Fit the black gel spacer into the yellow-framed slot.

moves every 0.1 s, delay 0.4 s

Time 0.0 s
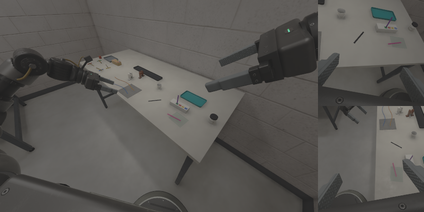C544 R533531307439564547554490584110e634505260 L441581366575559530546487412110e358563296

hold
L503500502496497499500
L507501505490493498500
L510501508486489497500
L511502509484488497500
L512503510484487497500
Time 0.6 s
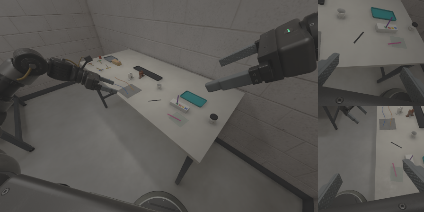C544 R533531307440564547554489584110e634505260 L441581366575559530546485413110e359563297

L512503510483487496500
L512504510484487496500e511496514
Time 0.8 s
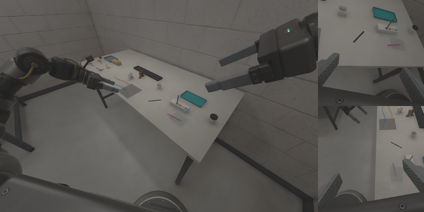C544 R533531307440564547554489584110e634505260 L443581368574560530552477418110e361564300

L511505510484487497500e510493512
L512505510485487497500
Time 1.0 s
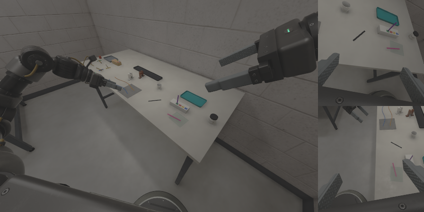C544 R533531307440564547554490584110e634505260 L445582369573562529558467426110e363564303

L512505509484487497492e512494514
L513506510485487497500e512495513
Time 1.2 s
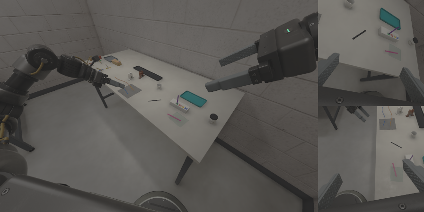C544 R533531307440564547554490584110e634505260 L447583371572563528563457435110e366564306

L512506511485486497483e512496512
L512508510485486497500e512497512
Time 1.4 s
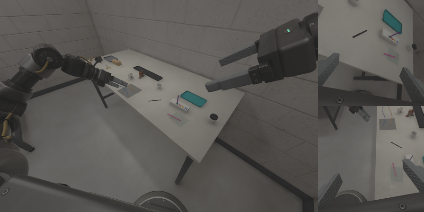C544 R533531307440564547554489584110e634505260 L450584374571565528567449446110e368563308

L512508510485486497492e512494513
L513508510485486497500e513496512
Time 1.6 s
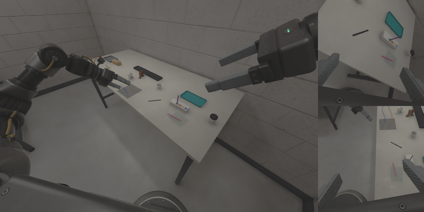C544 R533531307440564547554489584110e634505260 L452585375570566527570443458102e370561311

L512508511485486498491
L512509510485486498500e515497512
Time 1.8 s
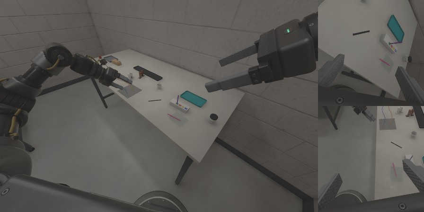C544 R533531307440564547554490584110e634505260 L454586377569567527572437471093e373561313

L512509511486485498492e513494510
L512510510486485497500
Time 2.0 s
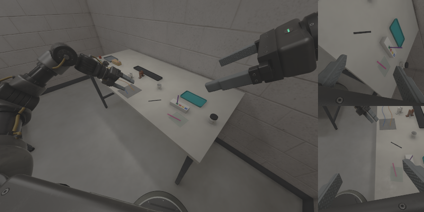C544 R533531307440564547554489584110e634505260 L457588380568569526573434484085e375560315

L512511510486485497491
L512511510486485497500
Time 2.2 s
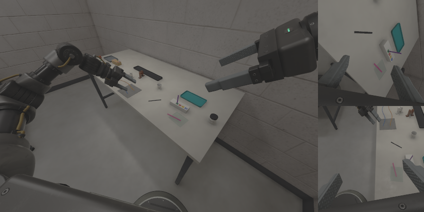C544 R533531307440564547554490584110e634505260 L459590382566571525573432498076e378560318

L512511510486485498492
L512512509486485498500e515498510
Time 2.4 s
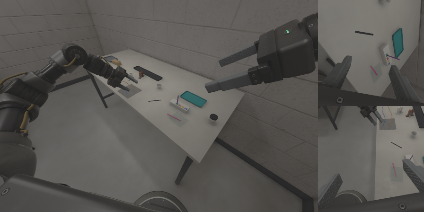C544 R533532307440564547554489584110e634505260 L462592384565572525571431512068e381559320

L511512510486485498491e515495510
L511511509486485498500e516497510
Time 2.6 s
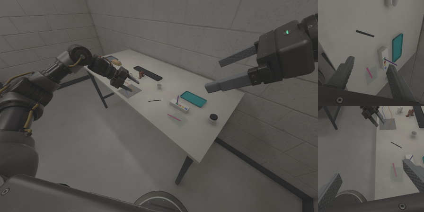C544 R533532307440564547554489584110e634505260 L464594386564573525568431526059e384560322

L511512509486484498492e517500510
L511513508487484498500
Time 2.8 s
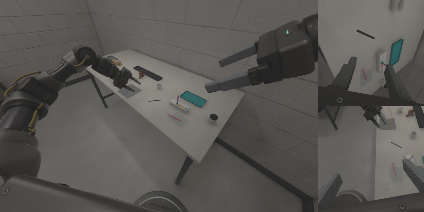C544 R533532307440564547554490584110e634505260 L466596388563574524563434540051e387560324

L510513509487484498500
L510513508487484498500
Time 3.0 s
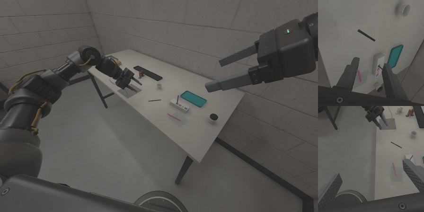C544 R533531307439564547554489583110e634505260 L468598390561575523558437552042e390559326

L510513508487484498500
L510514507487484498500e515499507
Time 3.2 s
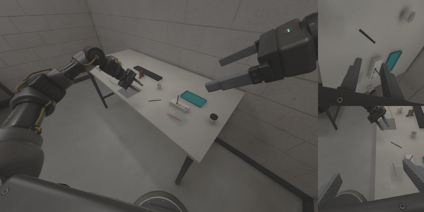C544 R533531307439564547554490584110e634505260 L470601391560577522551442563034e393559328

L510514507487484498500e515497507
L509514506487484499500e516500505
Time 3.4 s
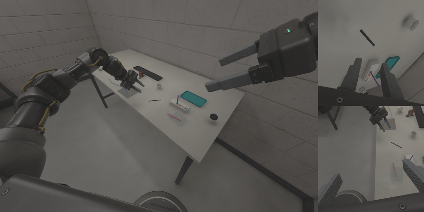C544 R533531307440564547554489584110e634505260 L472603393559578522543447573034e397560329

L509514506488484499500
L508514506488483499500
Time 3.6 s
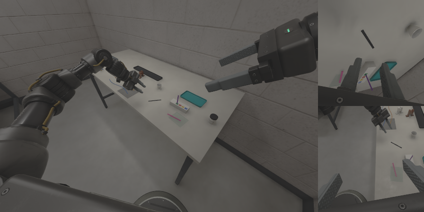C544 R533531307440564547554489584110e634505260 L474606394558579521533454582034e400561331

L508514505488483498500
L507515504488483498500
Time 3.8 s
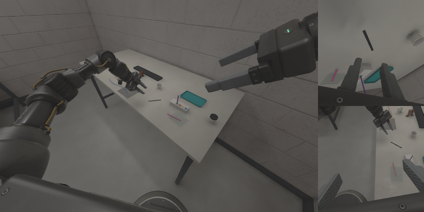C544 R533531307440564547554490584110e634505260 L476609396556580520524461589034e403560332

L507515504488483499500
L507514504488483499500
